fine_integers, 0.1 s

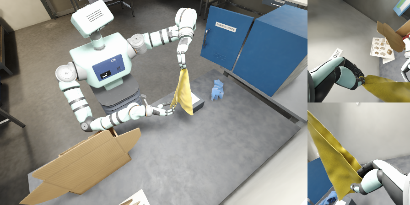R 486 172 234, -17 95 -24, 98 18 0, 16, tips 13 25 104, 18 54 105, 4 54 105. L 496 230 484, 40 -10 -91, -58 74 -34, 0, tips 12 -35 103, 17 -45 105, 4 -46 104. Base. Camera 884 -138 925, -54 28 -79, 54 84 -7
48621,17242,23404,-12330,-14835,-9679,1610,1268,2515,10448,1754,5381,10497,354,5389,10535,49591,22966,48415,-9602,25962,-3447,0,1226,-3485,10270,1707,-4518,10452,365,-4596,10373,0,0,0

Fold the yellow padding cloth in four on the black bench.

48811,16024,23735,-12317,-14843,-9670,1644,1271,2484,10450,1751,5390,10496,360,5406,10531,49584,22974,48419,-9598,25961,-3424,0,1378,-3966,10092,1683,-4047,10264,365,-4571,10361,-2,-20,0
